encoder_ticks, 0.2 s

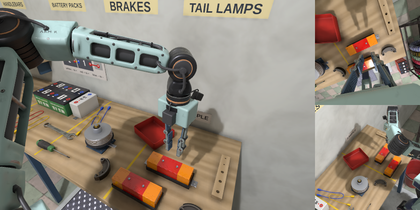R joints -64 58 -90 114 61 77 128, 452 27 193, 0 0 -100, 8 -100 0, 30. Torso joints 389. Camera 135 -193 608, 61 57 -55, 68 -73 -1
1322,2707,1027,3349,2736,2929,3507,30,389

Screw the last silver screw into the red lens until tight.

done
